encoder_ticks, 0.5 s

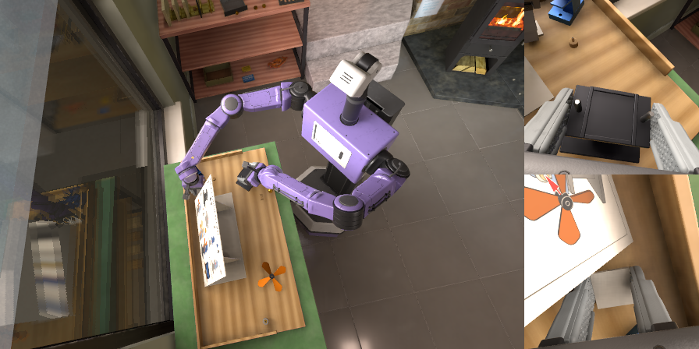R joints 95 37 66 56 86 82 -60, 654 -314 27, 8 9 -99, 79 -62 0, 38. L joints 118 6 62 101 93 21 16, 438 -192 140, 18 -69 -70, -97 -25 0, 76. Torso joints 749. Base. Camera 633 308 1314, -19 -35 -92, -76 64 -9
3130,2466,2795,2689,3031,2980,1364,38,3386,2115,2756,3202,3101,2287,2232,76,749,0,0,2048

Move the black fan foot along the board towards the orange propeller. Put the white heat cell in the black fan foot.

3130,2467,2795,2690,3031,2978,1364,28,3244,2429,2831,3246,3290,2456,1650,65,749,0,0,2048
